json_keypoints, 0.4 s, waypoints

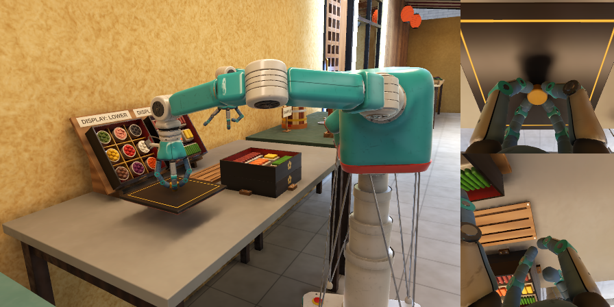R 555 -176 955, -1 -1 -100, -97 -26 1, 105, tips 0 -99 105, 9 0 123, 0 19 91, -8 0 123. L 590 365 883, 0 0 -100, 41 -91 0, 21, tips 0 17 122, 17 0 121, 0 -17 122, -17 0 121. Base. Camera 222 1207 1188, 23 -94 -24, -97 -22 -4
{"right": {"points": [555.8, -175.0, 1075.0, 615.4, -159.7, 954.5, 494.6, -192.2, 955.5], "thumb": [0.0, -99.2, 105.5], "index": [8.9, 0.0, 123.4], "middle": [0.0, 19.3, 90.9], "ring": [-8.3, 0.0, 123.4]}, "left": {"points": [589.7, 364.2, 1003.5, 597.9, 346.1, 883.4, 581.2, 383.0, 883.5], "thumb": [0.0, 17.0, 121.7], "index": [16.8, 0.0, 121.2], "middle": [0.0, -16.9, 121.9], "ring": [-17.2, 0.0, 121.4]}, "base": [0.0, 0.0, 0.000]}

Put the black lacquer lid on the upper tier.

{"right": {"points": [555.3, -175.4, 1075.1, 615.0, -160.0, 954.6, 494.3, -192.5, 955.5], "thumb": [0.0, -99.4, 104.8], "index": [9.1, 0.0, 122.9], "middle": [0.0, 19.4, 90.8], "ring": [-8.2, 0.0, 123.4]}, "left": {"points": [554.8, 308.4, 1074.8, 559.7, 296.9, 954.7, 549.0, 320.5, 954.8], "thumb": [0.0, 0.2, 112.3], "index": [-5.6, 0.0, 107.7], "middle": [0.0, 7.6, 106.4], "ring": [6.2, 0.0, 107.0]}}
